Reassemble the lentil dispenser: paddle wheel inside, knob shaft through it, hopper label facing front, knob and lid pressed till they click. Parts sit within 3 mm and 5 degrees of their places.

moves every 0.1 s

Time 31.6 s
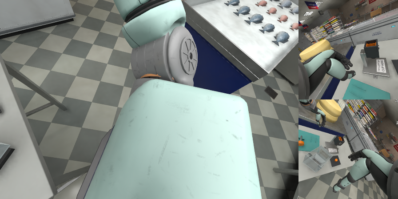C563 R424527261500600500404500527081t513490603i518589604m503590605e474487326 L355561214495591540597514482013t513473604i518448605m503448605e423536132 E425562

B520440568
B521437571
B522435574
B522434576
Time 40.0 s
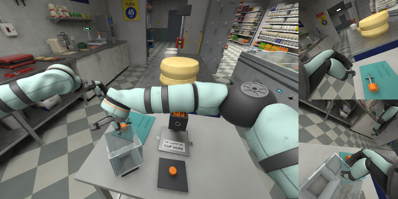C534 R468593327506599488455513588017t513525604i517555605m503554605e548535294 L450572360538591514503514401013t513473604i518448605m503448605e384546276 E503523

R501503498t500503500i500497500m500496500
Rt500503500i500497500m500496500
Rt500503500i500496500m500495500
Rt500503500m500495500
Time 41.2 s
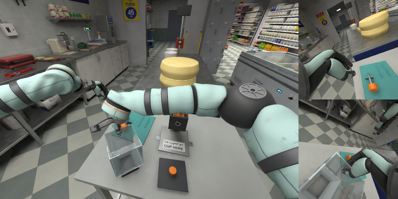C534 R468594327506599488455513588000t513533604i517544605m504545604e548536294 L450572360538591514503514401013t513473604i518448605m503448605e384546276 E503523

R501489499t508543467i498472480m501485491
R501481498i498472480
R501476498
R501478498
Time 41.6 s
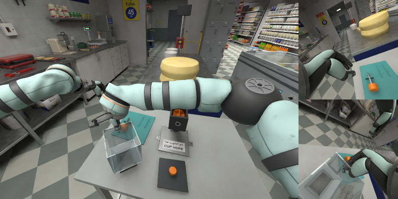C534 R468588327506599489455513588000t513534604i517543604m503543604e548532293 L450572360538591514503514401013t513473604i518448605m503448605e384546276 E503523

R501484499
hold
R501496499499500499500
hold
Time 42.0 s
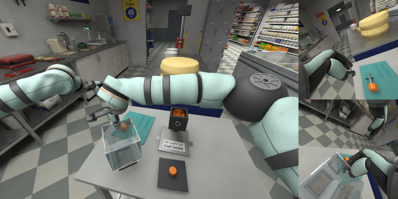C534 R468584327506599488455514588000t514534604i518543604m503543604e548530293 L450572360538591514503513401013t513473604i518448605m503448605e384546276 E503523

hold
hold
hold
R505493499500502500500 L502501498502502502500t500507501i500494500m500494500
R511487499500505500500 L503504496504505504500t500512501i500488500m500488500
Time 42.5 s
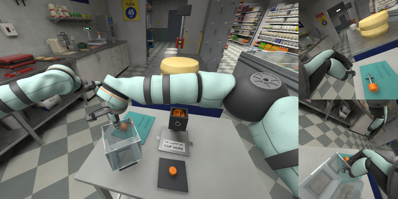C534 R468583327507599488456514589000t514534604i518543604m503543604e548529293 L450572360537592514502515401014t513474604i518447605m503447605e384546276 E503523

R520478499499508500500 L504509494507510507500t500517500i500483500m500483500
R529470499499511500500 L505514493510515509500t500519500i500482500m500482500
R539466499499514500500 L506518491513519512500t500515500i500486500m500486500
R547465499499516500500 L506521490515521514500t500509500
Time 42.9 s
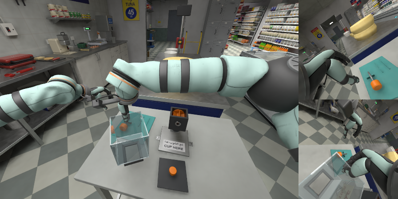C534 R480572327504599487471514595000t514534604i518543604m503543604e558521290 L451579358528594521478527406054t513494605i518427606m503427605e382550274 E503523

R551465500499517499500 L506522490515522514500
R552467500499516499500e533483487 L506523490515522514500
R552468500499516500500e536488486 L506523490515522514500
R553468500499516500500e533486483 L505523491515522514500
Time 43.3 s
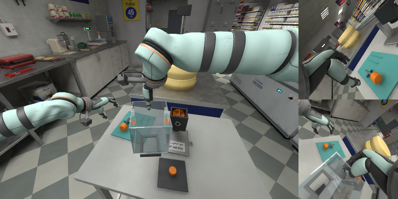C534 R502559328500599486495514599000t514534604i518543604m503543604e574513284 L453589355518592535443538428061t513497605i518424606m503424605e379555271 E503523

R554468501498516499500 L505522491516522514500
R554469501498516499500 L506522490516522514500
R553470501499516499500 L506522491515522514500
R553470502499516499500 L505523492515522515500
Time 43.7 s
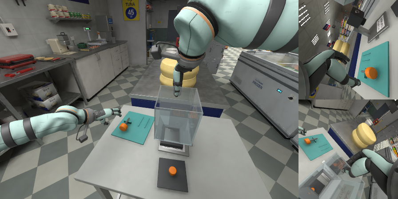C534 R524546329496599485519515597000t514534604i518543604m503543604e587507275 L455600352513585551415537461061t513497605i518424606m503424605e378557270 E503523

R555472504499516500500 L505522494516522515500
R556474505499516500500 L506521495516522515500
R556477508499516499500 L506521496515522515500
R555479510499516499500 L505520498515523514500
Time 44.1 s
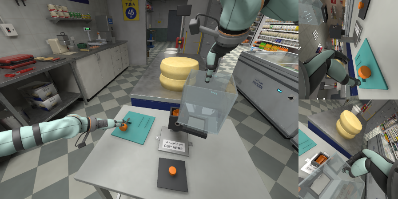C534 R548536332493599485541516590000t514534604i518543604m503543604e595504266 L457610351515574565402521499061t513497605i518424606m503424605e379562271 E503523

R550482509499515500500 L503517501514521513500
R543485508499513500500 L503514502513517511500
R531489506500509499500 L503509502509512508500
R520493503500505499500 L502504501505507505500
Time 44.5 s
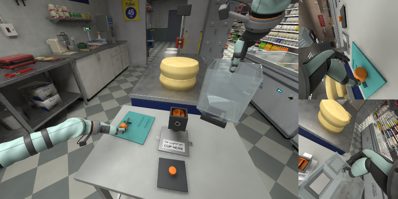C534 R566530335490599486557517580000t514534604i518543604m503543604e598503262 L458617352522565573404503527061t513497605i518424606m503424605e382573272 E503523

R509496500 L501500500503503502500
R502497499500501500500
hold
hold
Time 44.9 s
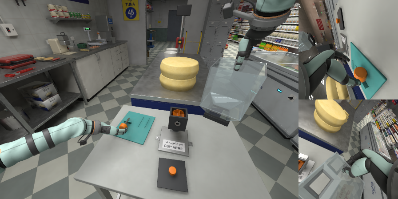C534 R568530336490599487559517579000t514534604i518543604m503543604e599503262 L458617352523563574404501530061t513497605i518424606m503424605e382574272 E503523

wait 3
R500498498
hold
hold
L501501502
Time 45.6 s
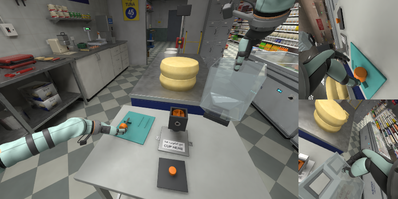C534 R568530336490599487559517579000t514534604i518543604m503543604e599503262 L458617353523563574404500529061t513497605i518424606m503424605e382574272 E503523

L502505506500500501500
L503509510
L504511513t500498500i500501500m500503500
L505511513t500496500i500503500m500505500
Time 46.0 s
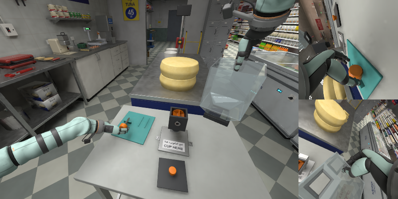C534 R568530336490599487559517579000t514534604i518543604m503543604e599503262 L460622358523564574404500530060t513497605i518424606m503425605e386578275 E503523

L504509512t500496500
L503506508t500496500i500504500m500505500
L502503504t500496500i500504500m500505500
L501500501t500496500m500505500
